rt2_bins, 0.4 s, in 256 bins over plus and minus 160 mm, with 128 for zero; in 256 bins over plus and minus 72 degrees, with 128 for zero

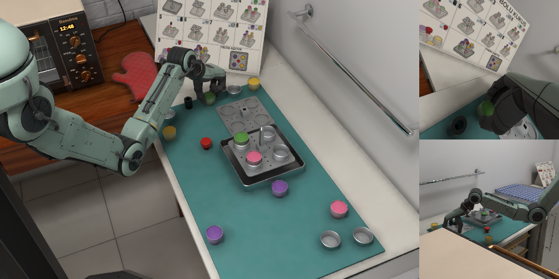R 480 534 846, 0 0 -100, 76 65 0, 35, tips 19 28 149, 31 82 150, 8 83 149, -13 49 77. Camera 385 -657 1866, 5 69 -72, 99 -13 -6

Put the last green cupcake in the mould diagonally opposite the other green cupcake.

0 138 117 147 128 128 128 216 128 129 127 128 125 128 128 126 128 128 128 125
